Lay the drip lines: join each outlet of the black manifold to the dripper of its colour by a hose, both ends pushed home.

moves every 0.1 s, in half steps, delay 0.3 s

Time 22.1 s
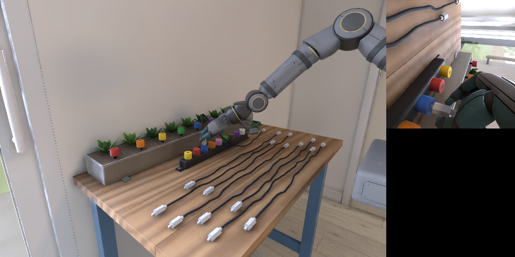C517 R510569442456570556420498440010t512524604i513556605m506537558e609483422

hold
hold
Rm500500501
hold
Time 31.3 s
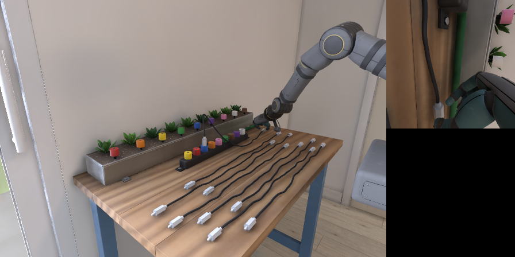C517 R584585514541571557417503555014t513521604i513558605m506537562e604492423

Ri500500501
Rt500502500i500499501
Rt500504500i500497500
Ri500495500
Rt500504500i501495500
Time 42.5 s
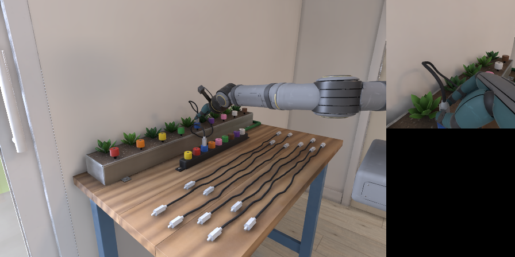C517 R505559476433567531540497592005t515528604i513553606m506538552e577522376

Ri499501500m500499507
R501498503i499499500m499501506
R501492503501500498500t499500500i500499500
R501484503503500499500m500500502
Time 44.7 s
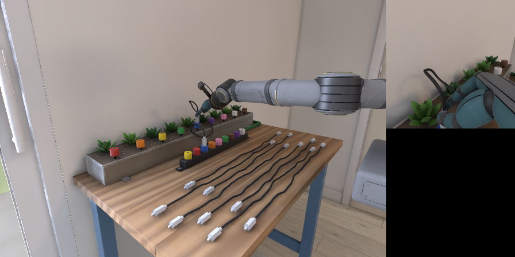C517 R505555477433567532540496592001t513529605i513549606m505537562e577520376

Rt501517494i503484493
R500504500t501516494m500500497
R499506497m500500497
R499510497t501510496i502490496
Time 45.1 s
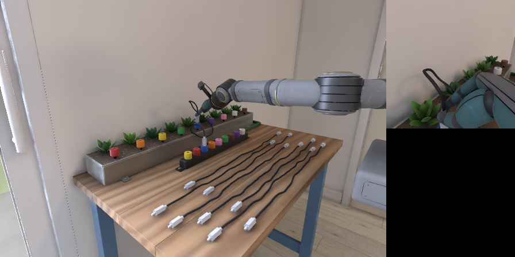C517 R505555477433567532540496592000t513531604i514546605m505537560e577520376

R498514499t501512496i502488495m500500497
R498518499t501514495i502486494
R498522499t500516494i502484493m500500498
R498526499t501517494i503483493m500500498
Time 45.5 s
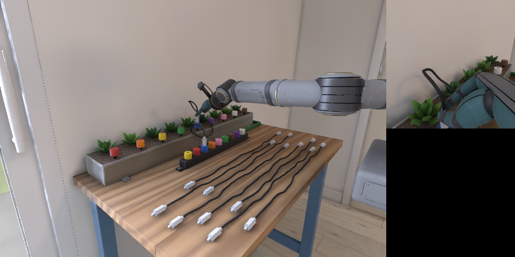C517 R505556476433567532540495592000t514531604i514546605m505537557e577521376

R497530501m500500498
R497530501m500500498
R497534501m500501498
hold
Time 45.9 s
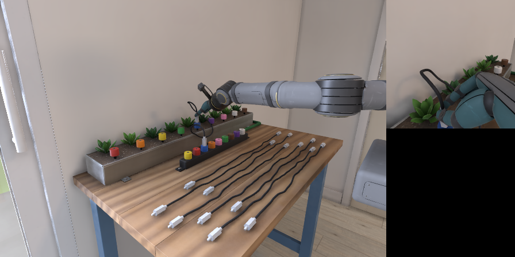C517 R505556476433566533540495592000t514531604i514546605m505537554e577521376

hold
hold
hold
R497514501
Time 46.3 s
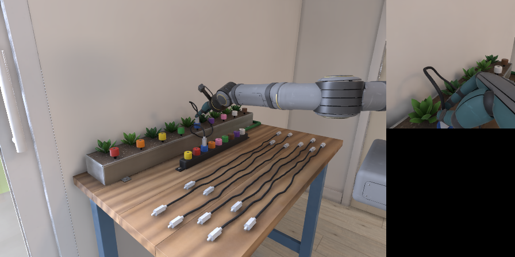C517 R505557476433566533540495592000t515532604i514546605m505538553e577522376

R501502503
R501500503t500510496i502490496m500500502
Rt499499499i500502499m500499505
Rt498491500i499510500m500498507
Rt498490500i499512500m500499507
Rt498489500i499512500
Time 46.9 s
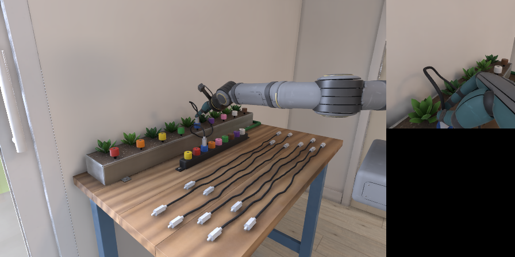C517 R505557476433567532540495592000t514531604i514546605m505538553e577521376

Rt499495500i499505500
Rt500499500i500501500m500500502
R504496501
R515484494i500499500
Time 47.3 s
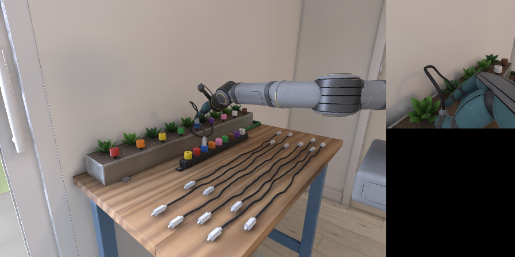C517 R505557476433567532540496592014t513521604i513558605m505536561e577521376

R530468487
R546446478
R558428471
R564406467500496500500e525410441
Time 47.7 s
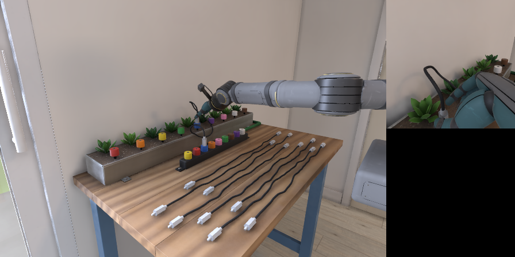C517 R506556476433567532540495592014t513521604i513558605m505536562e577520376

R566390461500490500500
R562384449498478499500
R556392435498470499500
R548434415496460499500
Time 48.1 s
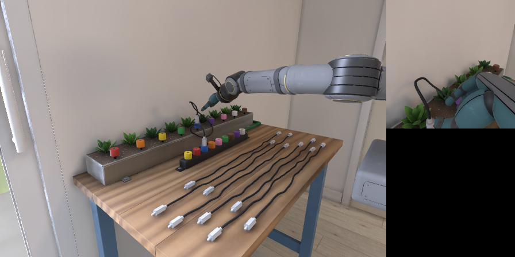C517 R514545472433567531539495592014t513521604i513558605m505536562e581506366

R540482395496454499500
R533530386495450496500
R521548383495448496500
R503542380497446497500
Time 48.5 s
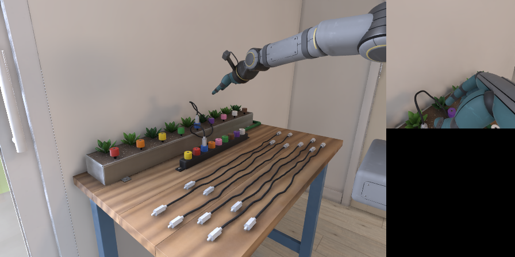C517 R522530463429567522527496596014t513521604i513558605m505536562e590487361

R484524380500446500500
R466516383499444502500
R455520390498446499500
R443520396496446499500
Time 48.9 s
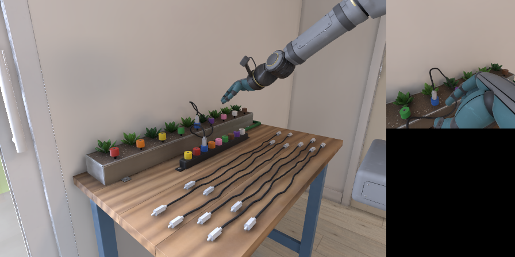C517 R526537443428569499497499600014t513521604i513558605m505536562e615462380

R433522399495446496500
R426528401495446496500
R425540404495448496500
R431566413497448497500
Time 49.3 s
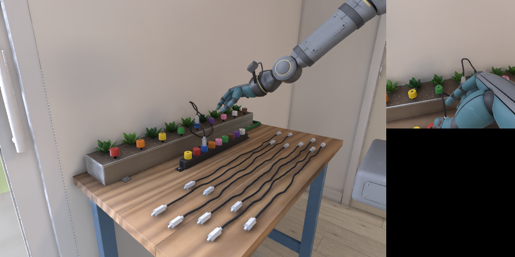C517 R519540424431570479469499595014t513521604i513558605m505536562e617461386

R439592426497450497500
R453618446497454497500
R466632463496462499500e430588586
R478634478496472499500e436588565
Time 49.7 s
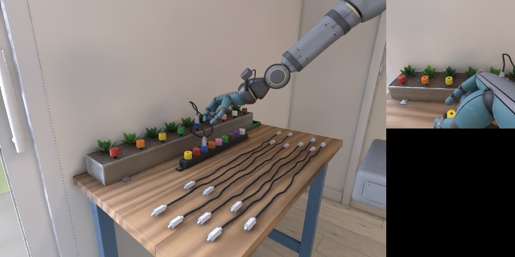C517 R508547409442571460444501583014t513521604i513558605m505536562e610467395

R486624485
R491604489498492499500
R492582491
R498554495
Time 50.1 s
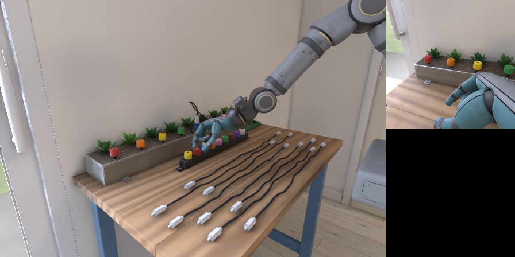C517 R503566402452571448428502570014t513521604i513558605m505536562e599480406

hold
hold
hold
hold
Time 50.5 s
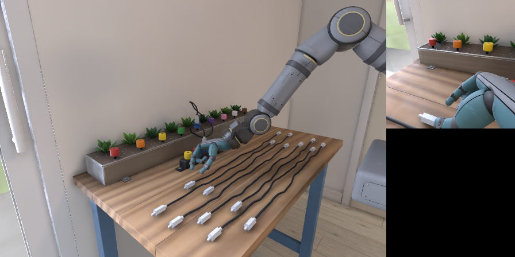C517 R502579400454571446427503568014t513521604i513558605m505536562e594486407

R491504495
R484512490
R474518483
R473522480
R478522484
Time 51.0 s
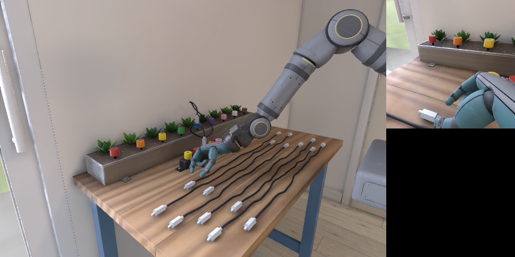C517 R502580400453571447427503568014t513521604i513558605m505536562e593487406

R487522489
R492516497
R497510501
R499508502
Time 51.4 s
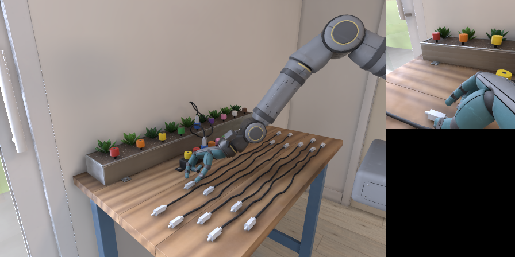C517 R498583397454571447427503568014t513521604i513558605m505536562e590491404

R501510503
R502512501
R502510501
hold
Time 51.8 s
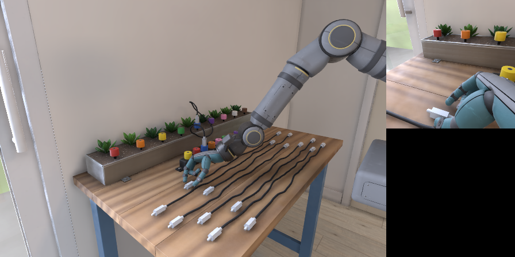C517 R497585396453571447427503568014t513521604i513558605m505536562e589493404

R500508500
Rt498500500
Rt498504500i500496500
hold
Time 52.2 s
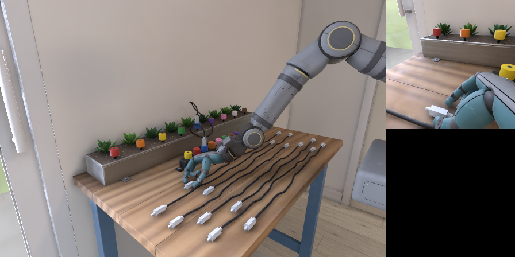C517 R497586397453570447427503568014t515521604i513558605m505536562e589493405

hold
Rt500504500i500496500
Ri500496500
Rt500504500
Rt500504500i500495500
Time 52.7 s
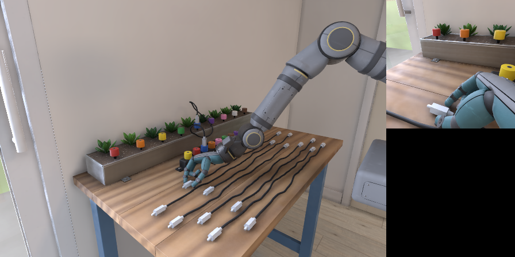C517 R497586397453570447427502568009t513525604i513556605m505536562e589493405

Rt499504500i500495500
Rt499500500i499498500
Rt501512496i502486495m500500499
Rt502523489i504475488m500500497
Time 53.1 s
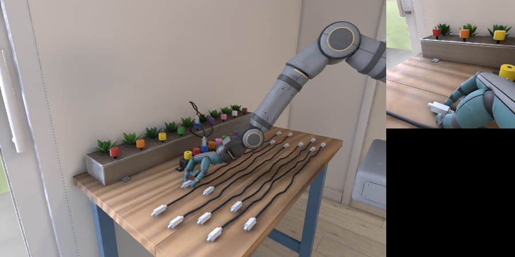C517 R497586397453570447427502568005t513528605i513554606m505536562e589493404

Rt504531484i506468483
Ri505471484m500500497
Rm500500497
hold
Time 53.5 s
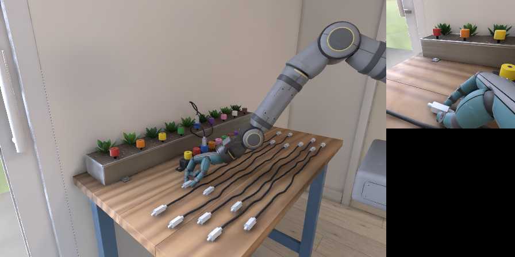C517 R497586397453570447427502568001t514530604i514551605m505536560e589494404

Rm500500497
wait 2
R503484499t503527486i505473486m500500498
R503462499t503526487i505475487m500500498
R500430500503498497500t502524488i504476488m500500498
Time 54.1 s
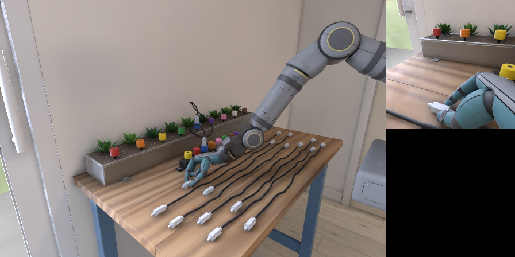C517 R497586397453570447427502568001t514530604i514551605m505537556e589494404

R500406500506494494500t502518493i503482493m500501498
R498388499515486486500t502510497i502490497
R499382497522478480500
R498382499529472476500
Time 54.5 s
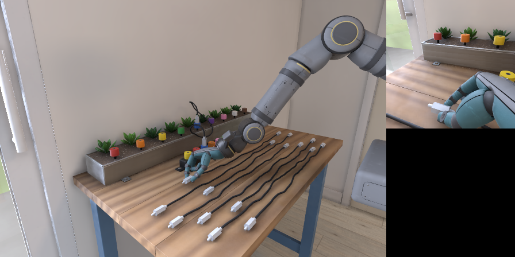C517 R497579396454572447426503568001t512530604i513551605m506537554e592488404

R497388501533470478500t503514495i502488496
R497396503535470478500t503516494i502486495
R497404508537470479500t503518493i502484494
R497412514537470479500t503516494i501486495
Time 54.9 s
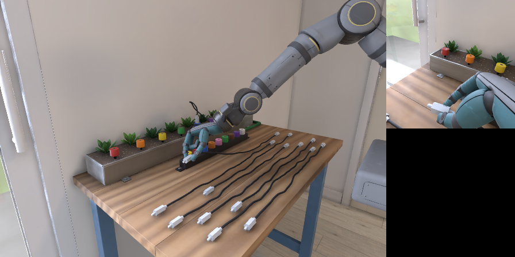C517 R497561396469582453419503558003t512529604i514551605m506538553e599479405

R495418521538470481500t503510496i501491497
R495428534537470483500
R494440542537470485500
R494452553539470486500
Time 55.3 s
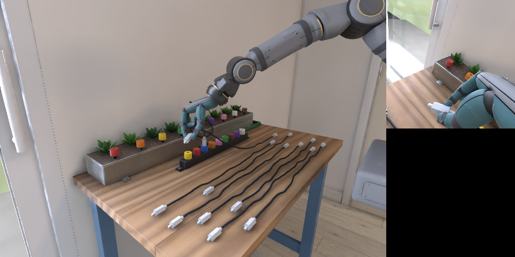C517 R497548398485593467411502545003t512529604i513551605m506538553e602477405

R494462559541470486500
R493474563540470488500
R492482565541470491500
R494490568541472493500
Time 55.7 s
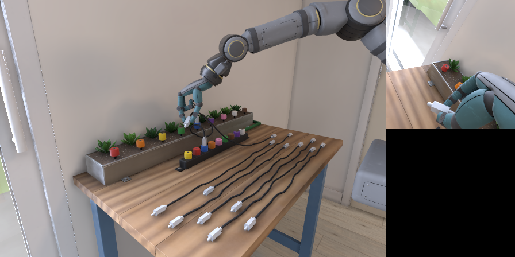C517 R496540405495598482405501532003t513529604i514551605m506538553e601478406

R496492568542472495500t502513496i501489496
R496494568542472495500t502511497i501491497
R496494568541470497500
R495494570543470498500
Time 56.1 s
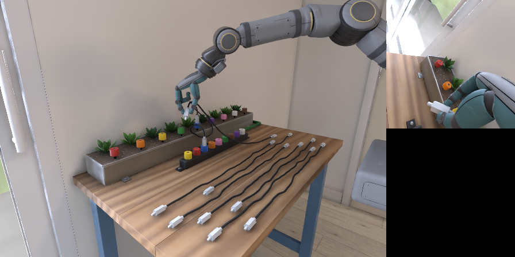C517 R495537416502600507401501515003t513529604i514551605m506538553e598482407

R496496573542470500500
R496496575542470502500
R495496576541470504500e509510524
R496496581542470506500
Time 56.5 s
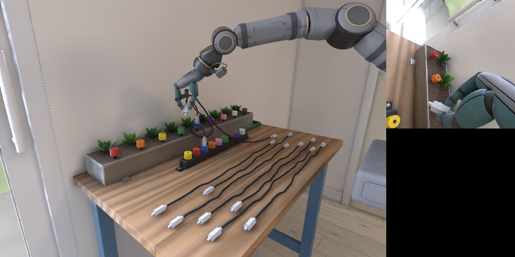C517 R494537428500596529400500499003t514529604i513551605m506538553e598483408

R497498583542470508500
R495504589542470508500
R494514593539470509500
R490538592538472511500
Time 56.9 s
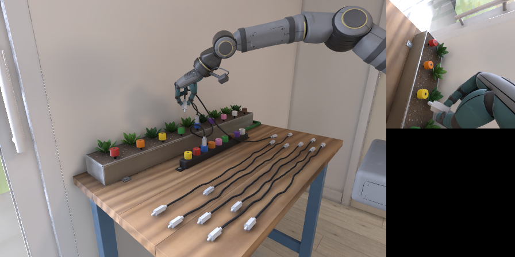C517 R492536440491587549401500483003t514529604i513551605m506538553e599485412

R487564582534474512500
R486582559525482508500
R488588536
R492578518
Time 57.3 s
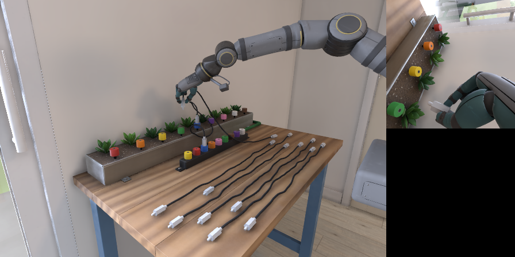C517 R490540455479575563405500468003t514529604i513551605m506538553e600489417

R495562509502498501500
R497540503
hold
R502508501t500511496
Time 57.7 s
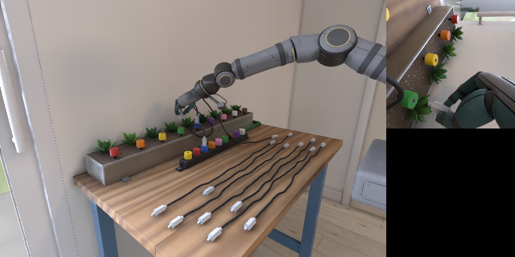C517 R489551459474570566407500464003t514529604i513551605m506538553e597494419

hold
hold
hold
hold
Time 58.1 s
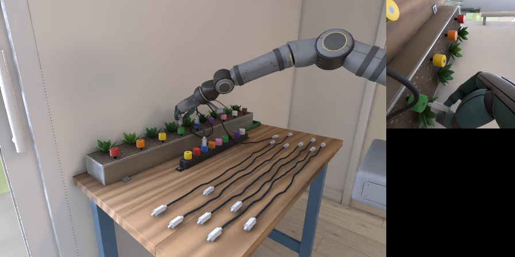C517 R488555459474570566407500463003t513529604i513551605m506538553e596497419

hold
R502502501
R502504501501500498500
R502506501
R502508501
R502508501
